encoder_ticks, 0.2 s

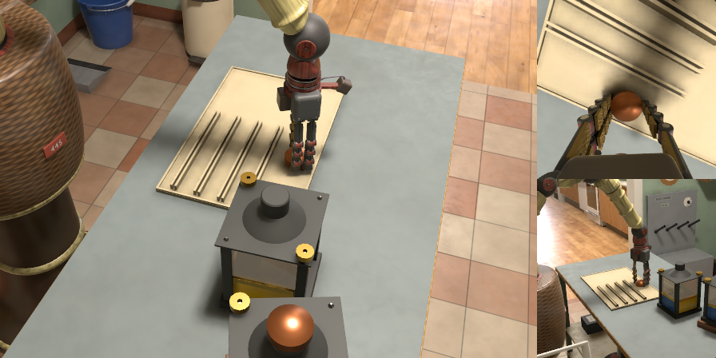R joints -23 42 31 73 0 34 164, 628 254 32, 0 0 -100, -63 77 -1, 53. Torso joints 326. Base. Camera 977 -569 881, -31 62 -72, 88 47 2
1786,2522,2401,2878,2043,2433,3914,53,326,0,0,2048

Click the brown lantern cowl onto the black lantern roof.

1786,2504,2399,2887,2043,2444,3914,44,326,0,0,2048
